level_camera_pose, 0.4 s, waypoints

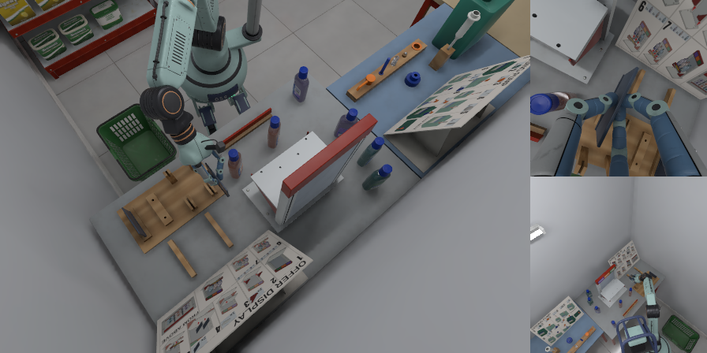R -129 786 286, 39 82 -42, -76 2 -65, 1, tips 0 -9 146, 5 5 146, -6 5 145. Base. Camera 975, 1 94 35, 100 -1 0
R468697321539582458424502435001t500500500i500500500m500500500 B500500500

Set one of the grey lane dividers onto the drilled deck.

R503691330539582458425502434000t500513493i486490490m513490491
